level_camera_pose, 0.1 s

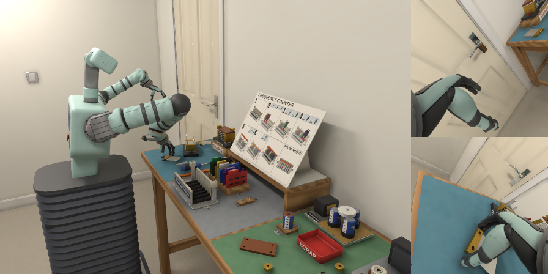R -217 644 1536, 0 100 0, 44 0 90, 66, tips 13 0 105, 17 78 105, 3 78 105. L -325 465 2055, 0 100 0, -97 0 -25, 66, tips 13 0 105, 18 -79 105, 3 -79 105. Base. Camera 658, -1 33 94, 100 2 0
R446661634500600500544500590066t500500500i500500500m500500500 L419616764500600500403500475066t500500500i500500500m500500500 B500500500

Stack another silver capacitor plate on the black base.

R446661634500600500544500590059t500504500i500495500m500495500
